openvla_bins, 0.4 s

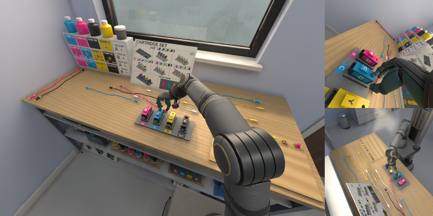R 7 -1 657, -2 69 72, -81 -43 39, 23, tips 12 21 105, 19 55 105, 5 58 105. Base. Camera 553, 0 -70 -72

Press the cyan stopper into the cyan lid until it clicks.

161 120 107 127 130 131 86 128 128 128 128 129 128 128 128 128 128 128 128
